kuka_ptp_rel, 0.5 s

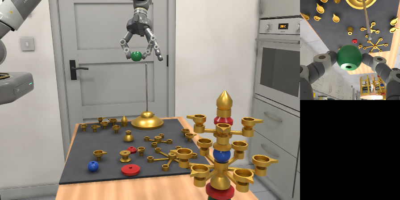R joints -30 35 -11 74 -49 106 3, 615 134 331, -11 -44 -89, 97 -23 -1, 42, tips 0 -35 176, 30 98 175, 0 30 177, -30 96 176. Torso joints 841. Base. Camera 616 -1077 438, 4 97 -25, 100 -5 -2

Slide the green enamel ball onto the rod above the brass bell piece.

PTP_REL {A1 0.55, A2 4.47, A3 0.39, A4 -8.61, A5 -2.04, A6 2.19, A7 -7.17}
GRIP(27.5)
